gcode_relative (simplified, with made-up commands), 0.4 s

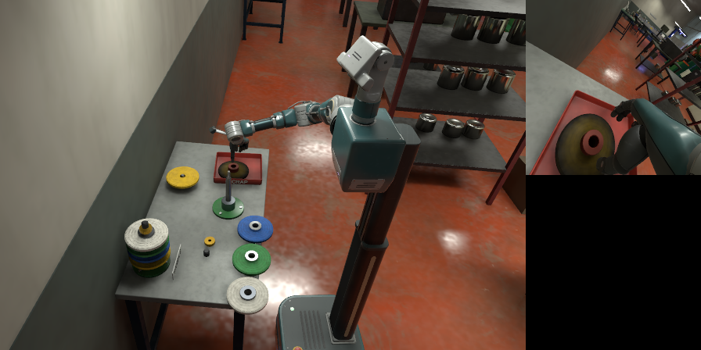R 422 -519 108, 2 1 -100, -30 -95 -2, 75, tips 15 2 124, 24 92 125, 6 92 126, -10 40 66, -21 39 60. Base. Camera 462 1032 1246, -9 -77 -63, -100 6 6

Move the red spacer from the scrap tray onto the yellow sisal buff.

G91 G1 X2.5 Y2.7 Z-15.0 A-0.6 B0.4 C0.3 S75.1
